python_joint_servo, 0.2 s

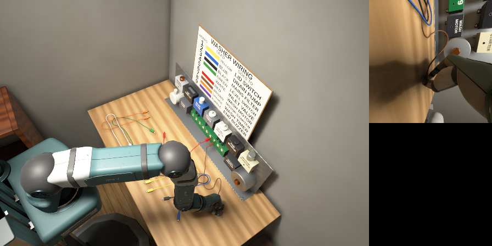R joints 35 79 99 -53 -54, 509 -338 16, 9 -66 -75, 99 9 4, 0, tips 20 41 123, 15 61 126, 7 45 63. Torso joints 860. Base. Camera 110 -425 1134, 44 40 -80, 73 -68 7
arm.servo_j([0.613, 1.382, 1.727, -0.927, -0.947])
arm.gripper.move(0.000)
arm.move_thumb(0.020, 0.041, 0.123)
arm.move_index(0.015, 0.061, 0.126)
arm.move_middle(0.007, 0.045, 0.063)
torso.move(0.860)
base.move(0.000, 0.000, 0.000)

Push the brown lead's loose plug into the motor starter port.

arm.servo_j([0.615, 1.390, 1.716, -0.922, -0.949])
arm.move_thumb(0.021, 0.047, 0.121)
arm.move_index(0.016, 0.053, 0.124)
base.move(0.000, 0.000, -0.001)
